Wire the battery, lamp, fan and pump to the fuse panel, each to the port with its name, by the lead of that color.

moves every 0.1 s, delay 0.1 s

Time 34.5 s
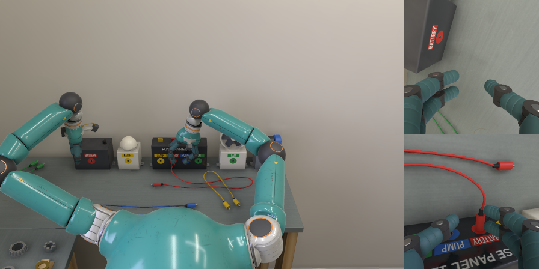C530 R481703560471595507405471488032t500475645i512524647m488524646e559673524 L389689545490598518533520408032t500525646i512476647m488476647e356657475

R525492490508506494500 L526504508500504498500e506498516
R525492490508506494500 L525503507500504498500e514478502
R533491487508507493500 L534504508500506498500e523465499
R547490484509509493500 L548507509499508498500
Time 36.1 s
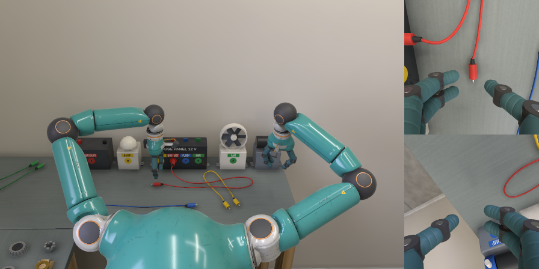C530 R571690534507597523409497542032t500475645i512524647m488524646e613665474 L460707544500600500497500400032t500525646i512476647m488476647e392645511

R547498489502508496500
R539498491502506496500
R528499494502503496500
R518499496
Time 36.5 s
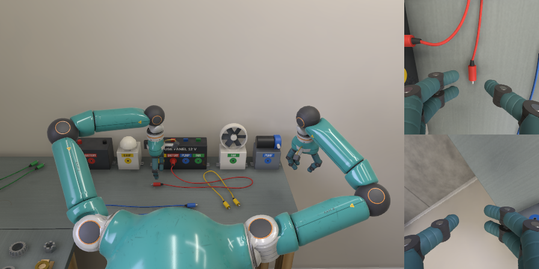C530 R591689529515596525414500552032t500475645i512524647m488524646e618668461 L460707544500600500497500400032t500525646i512476647m488476647e391646512

R509500498
R503500500
hold
hold
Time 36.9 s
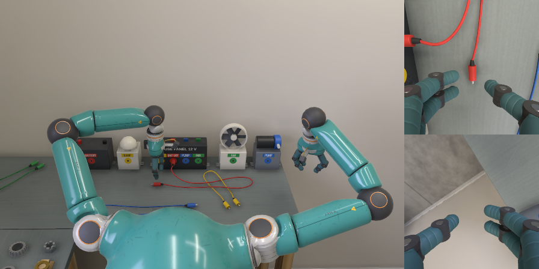C530 R594689528516596525414501551032t500475645i512524647m488524646e619669457 L460707544500600500497500400032t500525646i512476647m488476647e391646512

R500500500
L501506500500498500500t500497499i500502499m500502499
L503517499500494500500t500491497i500506498m500506498e501505506
L503525499500493500500t500496499i500503499m500503499e500508508
L502527500500495500500t500492498i500506499m500506499e500508507
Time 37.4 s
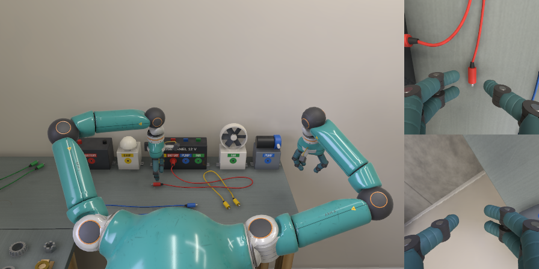C530 R594689528516596525414501551032t500475645i512524647m488524646e619668457 L461710544500600500501500400028t500523645i512478646m488478646e392647513

L501523500t500503501i500498501m500498501e500507505
L500514500t500497500i500502500m500502500e500505503
L500507500t500504502i500498501m500498501e499503502
Lt500503501
